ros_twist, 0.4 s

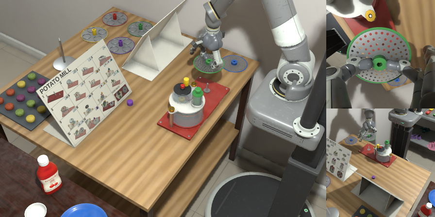R 459 -117 202, 2 -2 -100, 87 -49 3, 25, tips 0 -27 157, 30 99 175, 0 21 160, -30 96 176. Camera -149 1188 1373, 38 -58 -72, -84 -55 0

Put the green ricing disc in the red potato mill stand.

twist: {linear: {x: 0.000, y: -0.022, z: -0.126}, angular: {x: 0.00, y: 0.00, z: 0.00}}
gripper: {position: 0.010}
thumb: {thumb_x: 0.000, thumb_y: 0.000, thumb_z: 0.000}
index: {index_x: 0.000, index_y: 0.000, index_z: 0.000}
middle: {middle_x: 0.000, middle_y: 0.000, middle_z: 0.000}
ring: {ring_x: 0.000, ring_y: 0.000, ring_z: 0.000}
